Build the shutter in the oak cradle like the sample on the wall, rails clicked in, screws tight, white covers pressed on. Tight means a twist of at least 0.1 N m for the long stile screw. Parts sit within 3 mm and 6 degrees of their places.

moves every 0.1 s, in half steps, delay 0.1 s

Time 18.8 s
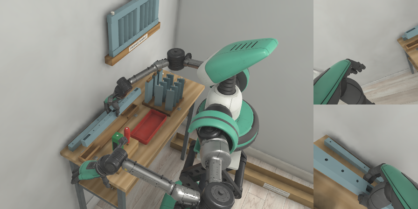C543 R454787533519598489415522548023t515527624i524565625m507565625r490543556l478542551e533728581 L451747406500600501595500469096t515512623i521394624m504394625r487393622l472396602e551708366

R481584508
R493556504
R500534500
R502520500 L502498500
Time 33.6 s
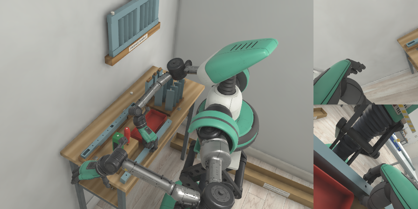C543 R503818505490598482587500451023t514528624i524566625m506566625r490543556l478541551e536741580 L451747406500600501595500469096t515512623i521394624m504394625r487393622l472396602e551709366

hold
R502506500
hold
Rt501514497i499495500m500495499
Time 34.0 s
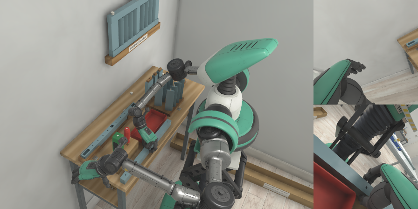C543 R503819505490598482587500451023t514527624i524565624m506565624r490543556l478541551e537742580 L451747406500600501595500469096t515512623i521394624m504394625r487393622l472396602e551708366

Rt500505499i500498500m500498500
Rt500499500i500501500m500501500
R502504500t500499500
Rt500499500i500502500m500502500
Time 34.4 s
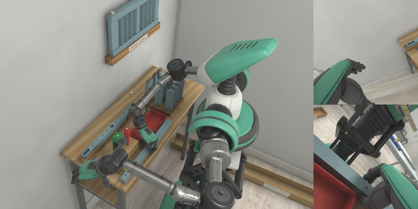C543 R503820505490598482587500451026t514525624i524566625m506566625r490543556l478541551e537742580 L451747406500600501595500469096t515512623i521394624m504394625r487393622l472396602e551709366

Rt500498500i500503500m500502500
Rt500496500i500504500m500504500
Ri500502500r500500501
R500496500t501498500i500502500m500503500r500499502l501498503
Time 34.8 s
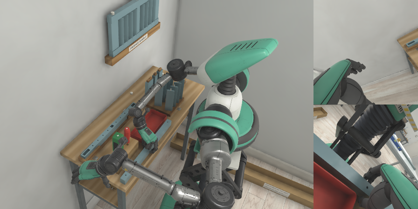C543 R503820505490598483587500451032t513522624i524570625m506570625r490543556l478541551e537742580 L451747406500600501595500469096t515512623i521394624m504394625r487393622l472396602e551709366

R500476500t501499500i500502500m500502500r500498506l500498505
R500454500500502500500i500503500m500502500r500499504
R501438504500508500500m500502501r500499506e504466524
R503432512502516500500r500499505l501500502e510460535
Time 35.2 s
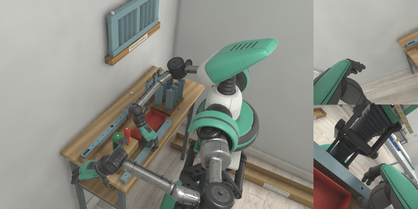C543 R503814505490598483587500450036t514521624i524573625m506573625r490541561l478539556e537740581 L451747406501600501595500469096t515512623i521394624m504394625r487393622l472396602e551709366

R505428532501528498500e524458552
R508428550501536498500l500500502
R511434565501538498500l500500502
R515442573501538498500
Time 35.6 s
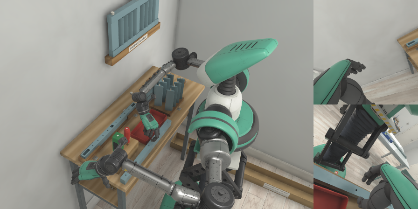C543 R505799513487598487574501433037t514521624i524573625m506574626r490540565l479539558e542732591 L451747405501600501595500469096t515512623i521394624m504394625r487393622l472396602e551709366

R516450578501540496500
R515452581503540495500l500500501e575466558
R513458583503538495500e578466552
R513460583501538496500
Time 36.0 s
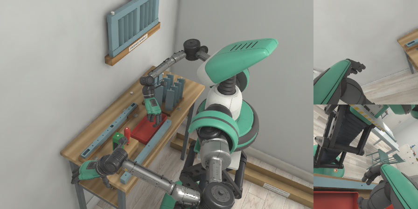C543 R508789529487599492552500415037t514521624i524573625m506574626r490540566l479539559e557725605 L451747406500600501595500469096t515512623i521394624m504394625r487393622l472396602e551709366

R516464585501538496500
R516464585501538496500
R516464587501538496500
R514464587501540496500
